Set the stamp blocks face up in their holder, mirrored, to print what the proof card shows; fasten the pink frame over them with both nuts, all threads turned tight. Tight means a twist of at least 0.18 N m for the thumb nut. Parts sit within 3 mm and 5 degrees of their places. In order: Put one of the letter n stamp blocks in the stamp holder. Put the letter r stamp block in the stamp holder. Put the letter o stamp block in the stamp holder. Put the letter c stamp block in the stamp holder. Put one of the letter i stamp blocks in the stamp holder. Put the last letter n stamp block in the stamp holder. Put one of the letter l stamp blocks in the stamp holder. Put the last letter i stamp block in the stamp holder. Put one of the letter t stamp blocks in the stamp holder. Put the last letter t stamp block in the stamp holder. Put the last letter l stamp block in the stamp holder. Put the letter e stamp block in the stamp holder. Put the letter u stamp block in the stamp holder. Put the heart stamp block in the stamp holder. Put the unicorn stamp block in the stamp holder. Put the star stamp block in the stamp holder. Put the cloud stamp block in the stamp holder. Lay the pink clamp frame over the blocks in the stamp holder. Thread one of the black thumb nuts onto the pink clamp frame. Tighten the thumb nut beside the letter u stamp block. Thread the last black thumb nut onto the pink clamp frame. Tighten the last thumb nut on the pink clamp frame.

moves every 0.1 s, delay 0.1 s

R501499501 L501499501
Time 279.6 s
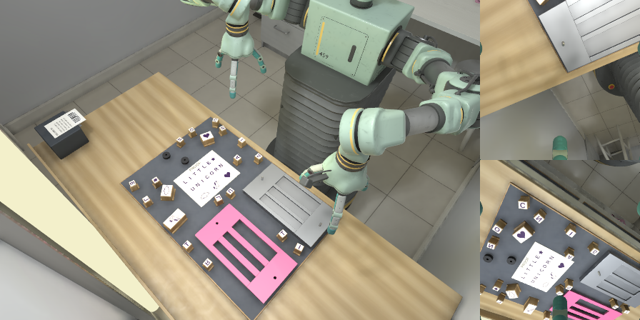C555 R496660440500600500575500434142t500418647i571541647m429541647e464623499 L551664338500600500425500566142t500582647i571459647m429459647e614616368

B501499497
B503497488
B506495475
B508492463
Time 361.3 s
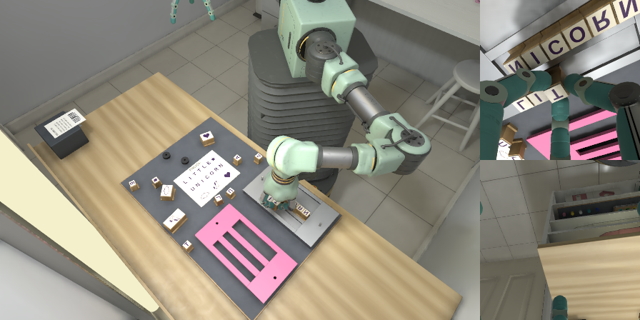C555 R454660528500600500512500401142t500418647i571541647m429541647e469624593 L523704355499600501572501430015t500513646i516491646m486492646e594650361

L500503502
hold
hold
hold
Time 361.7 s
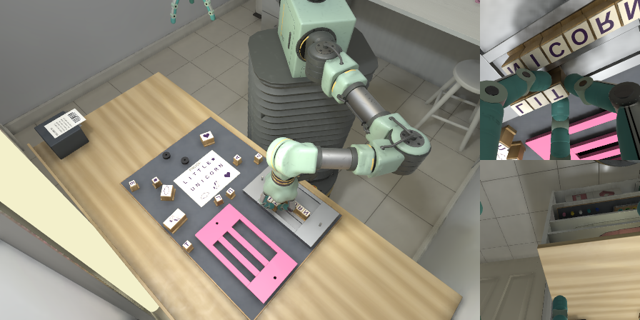C555 R454660528500600500512500401142t500418647i571541647m429541647e469624593 L523705355499600501572502431015t500513646i516491646m486492646e594650361

hold
Li494501498m506501498
Lt500499500i498500499m502500499
L500498500t500501500i501500500m499500500
Lt500502500i502499500m498499500
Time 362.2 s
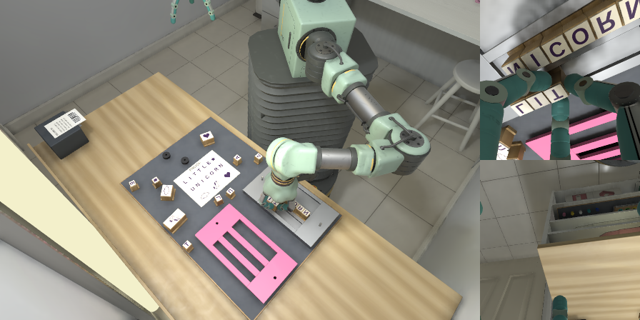C555 R454660528500600500512500401142t500418647i571541647m429541647e469624593 L523705355499600501572502431016t500513646i516491646m485492647e594650361

Lt500504500i503498500m498498500
L500495501t500505500i504498500m497498500
L501487501i504498500m497498500
L498478500500501500500t500504500i504498500
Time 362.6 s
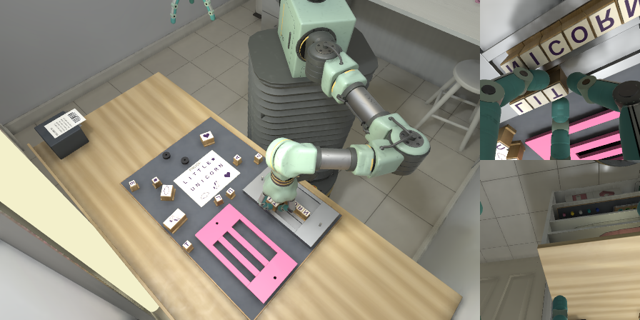C555 R454660528500600500512500401142t500418647i571541647m429541647e469624593 L523705355499600501572502431024t500518646i519490646m483491647e593650361

L486474494500510500500t500503500i500499500
L470476488499521500500m499499500
L451484480499535500500t500502501
L437491474499544500500
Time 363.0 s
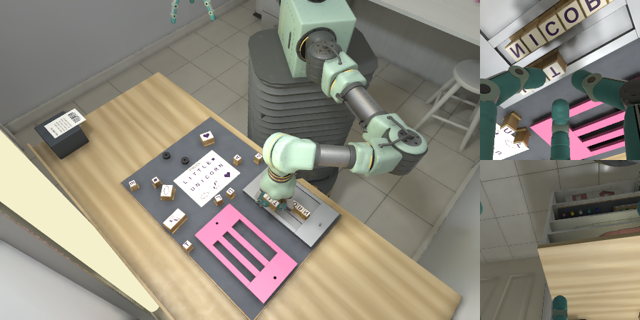C555 R454660528500600500512500401142t500418647i571541647m429541647e469624593 L517697352499600501563501422029t500521646i520488646m481489647e585648358

L429497470499550500500
L426499469499552500500
L428499470499551500500
L430499471499550500500e416511505
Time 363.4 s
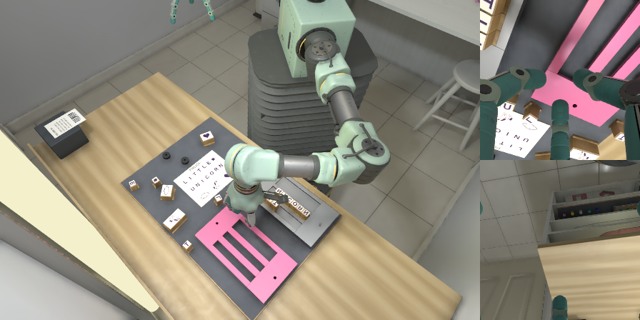C555 R454660528500600500512500401142t500418647i571541647m429541647e469624593 L494697342500600501513501401029t500523647i520488646m480489647e559653355

Re499500498 L434500472498547501500e420502511
L439501474498544501500
L445503476498539501500
L453505479498534500500
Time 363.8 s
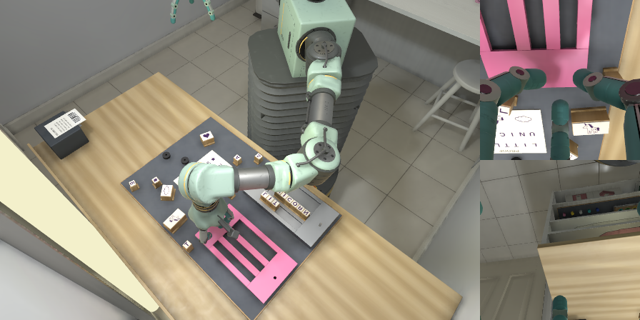C555 R454660528500600500512500401142t500418647i571541647m429541647e469624593 L473698332500600502461502408029t500523647i520488646m480489647e534653359

L464509484498526500500
L476511489498519500500
L488508494498511501500
hold
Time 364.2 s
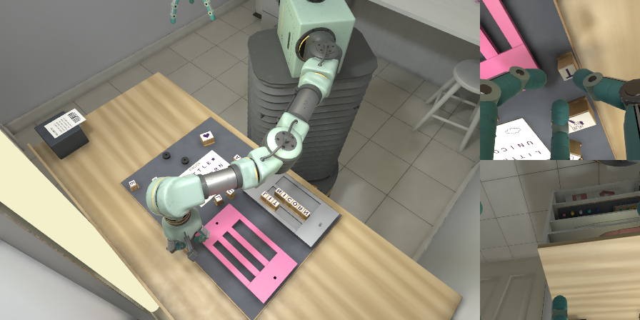C555 R454660528500600500512500401142t500418647i571541647m429541647e469624593 L461701327501600501436501423029t500523647i520488646m480489647e519651365

L500500500
hold
hold
hold
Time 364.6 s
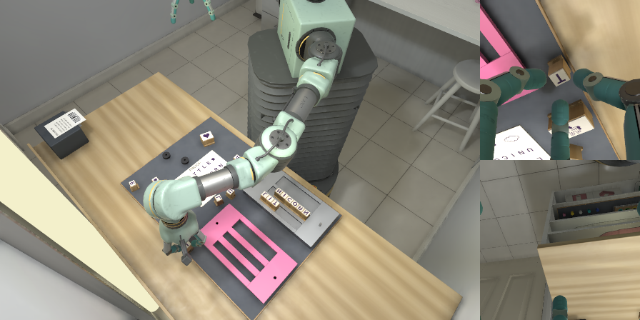C555 R454660528500600500512500401142t500418647i571541647m429541647e469624593 L460702326500600500434500425029t500523647i520488646m480489647e519652365

L501503501
L501508501500499500500
L501512501
L501513502
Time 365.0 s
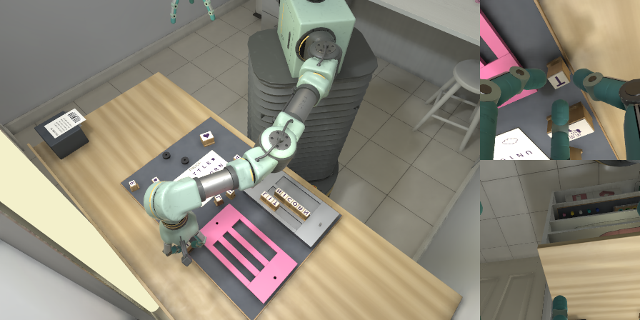C555 R454660528500600500512500401142t500418647i571541647m429541647e469624593 L460705326500600500435500424029t500523647i520488646m480489647e518653365

L501512501
L501510502t500494500i498501501m504502500
L501506501i497502501m505503500
Lt500493499i496502500
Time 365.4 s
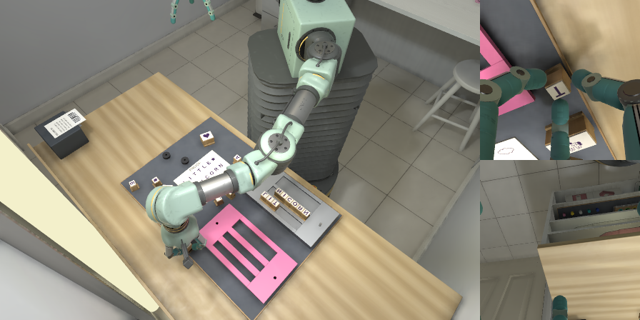C555 R454660528500600500512500401142t500418647i571541647m429541647e469624593 L460709326500600500435500424024t500518647i519489647m483490647e519655365

Lt500494500i495503500m505503500
Lt500494500i495503500m505503500
Lt500497500i500500499m501500500
Lt500497498i495502497m506503497
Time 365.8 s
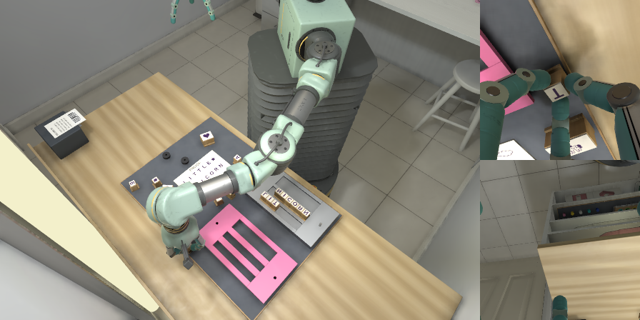C555 R454660528500600500512500401142t500418647i571541647m429541647e469624593 L460709326500600500435500424016t500513648i517491648m485492648e518655365

Lt500497497i493503496m508504495
hold
L501495502m507502497
L502491502
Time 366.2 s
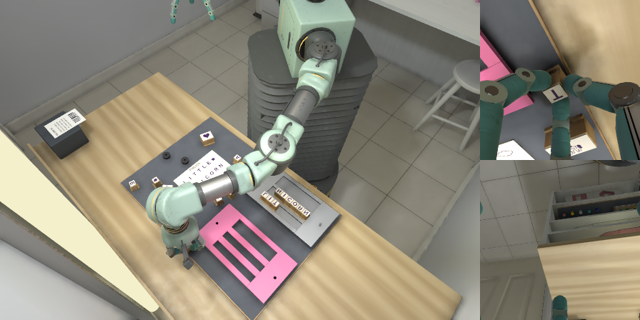C555 R454660528500600500512500401142t500418647i571541647m429541647e469624593 L459709326500600500435500424015t500512646i516491646m486493647e518655365

L505482503500498500500
L511474505500494500500
L525468509500485500500
L539468515500476500500
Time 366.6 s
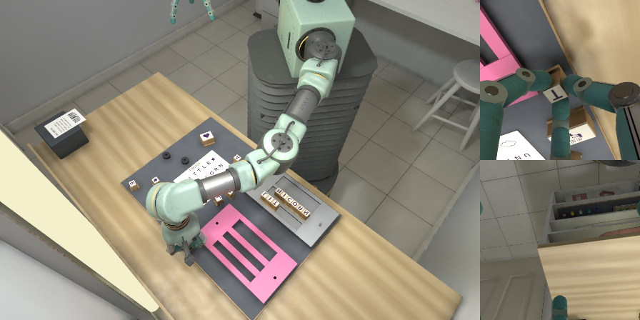C555 R454660528500600500512500401142t500418647i571541647m429541647e469624593 L462703327500600500439500420015t500512646i516491646m486493647e523653363

L554474519501467501500
L564481523501461501500
L571488525502456501500
L575492527502453500500
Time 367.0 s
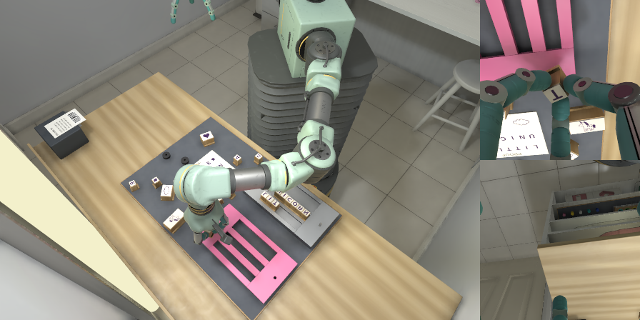C555 R454660528500600500512500401142t500418647i571541647m429541647e469624593 L481696334499600500475500403015t500512646i516491646m486493647e547653356

L578495528502451500500
L580497529502450499500
L580498529502449500500
L578499528503450500500e577491514
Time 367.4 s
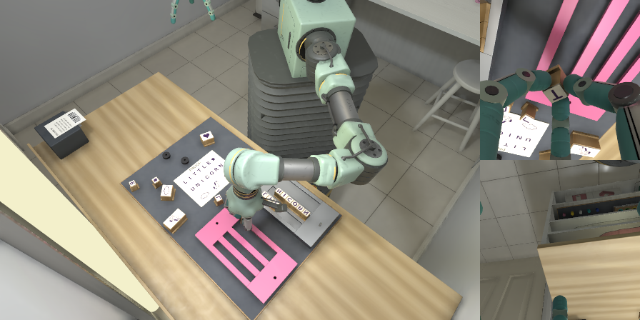C555 R454660528500600500512500401142t500418647i571541647m429541647e469624593 L506695343498600500530501405015t500512646i516491646m486493647e575649356

L569502526503456500500t500499500i493501498m507501497
L557506522503463500500
L538511515502476499500
L521515508501487499500
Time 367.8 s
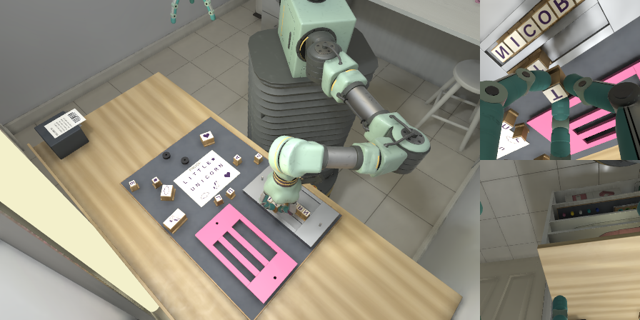C555 R454660528500600500512500401142t500418647i571541647m429541647e469624593 L526697350498600502569503427015t500513646i516491647m486493647e595648362

L508518504
L503517501
L501512501
hold
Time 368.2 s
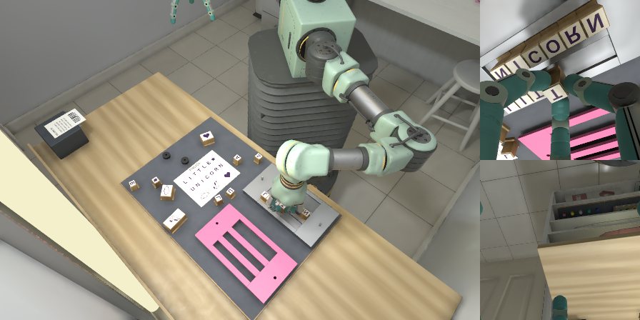C555 R454660528500600500512500401142t500418647i571541647m429541647e469624593 L528702351498600502572503430015t500513646i516491647m486493647e598650363

hold
hold
hold
L499499501
L497499502499500500500
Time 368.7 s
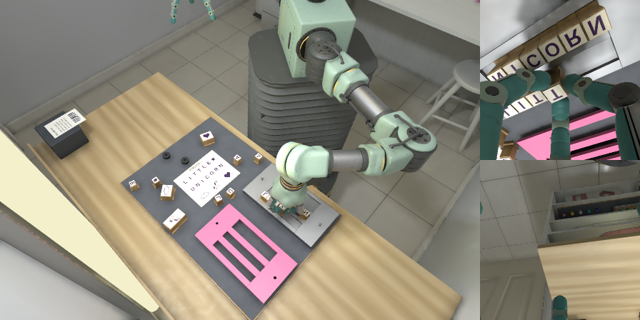C555 R454660528500600500512500401142t500418647i571541647m429541647e469624593 L528703351498600502571503430015t500513646i516491647m486493647e598650363

L497500502
L499501502
L500502501
L501503501
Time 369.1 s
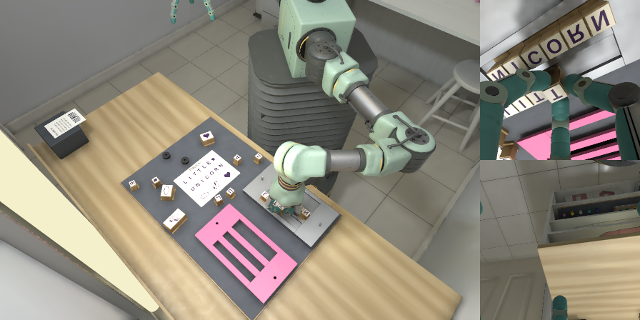C555 R454660528500600500512500401142t500418647i571541647m429541647e469624593 L527704351498600502571502430015t500513646i516491647m486493647e597650363

L501503501
L500503502
hold
L500500502
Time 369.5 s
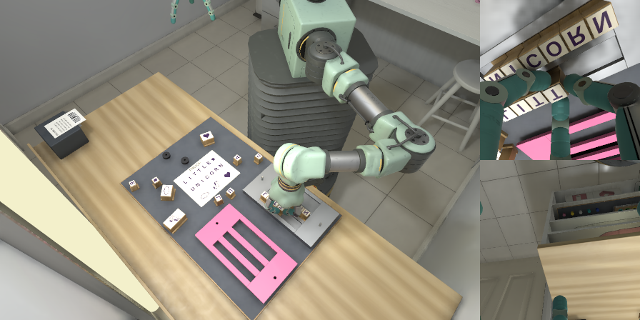C555 R454660528500600500512500401142t500418647i571541647m429541647e469624593 L526705351498600502571502430015t500513646i516491647m486493647e597650363

Li493501497
hold
hold
Lt500499500i496501499m504500499
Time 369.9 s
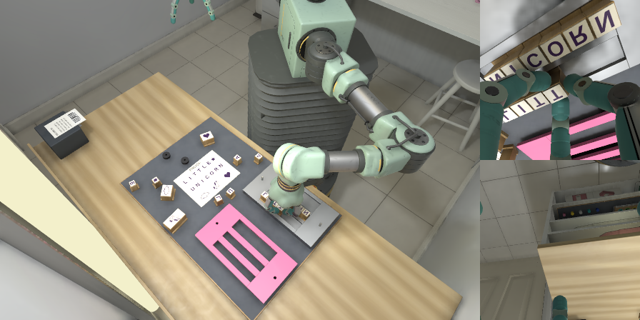C555 R454660528500600500512500401142t500418647i571541647m429541647e469624593 L526705351498600502571502430015t500513646i516491646m486493647e597650363

L500498500t500501500i500500501m501500500
Lt500502500i502499500m499499500
L500498500t500503500i503499500m498499500
Lt500504500i503498499m497498499
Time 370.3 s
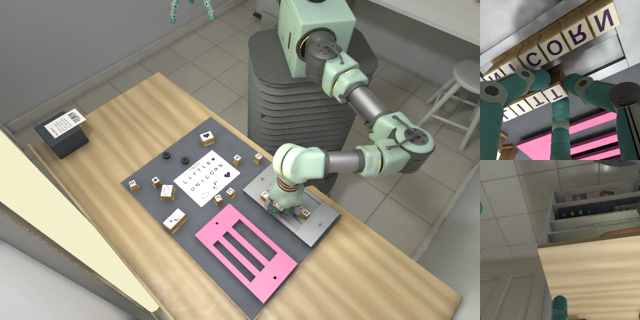C555 R454660528500600500512500401142t500418647i571541647m429541647e469624593 L526705351498600502571502430019t500514646i518490647m484492647e597650363

L501495501t500507500i505497500m496497500
L501487501i505497500m497498500
L498478502t500503500i503498500m499499500e492500497
L483476505500503499500i499500500
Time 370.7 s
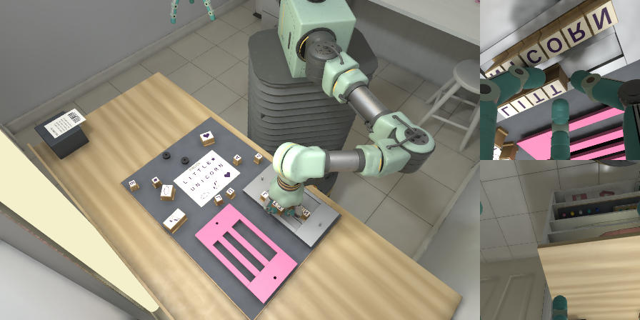C555 R454660528500600500512500401142t500418647i571541647m429541647e469624593 L526702351498600502572502430029t500521646i522487646m481490647e596650362

L463480510499507499500i496502500
L443487515499511499500
L431494519499513500500
L427498521499513500500
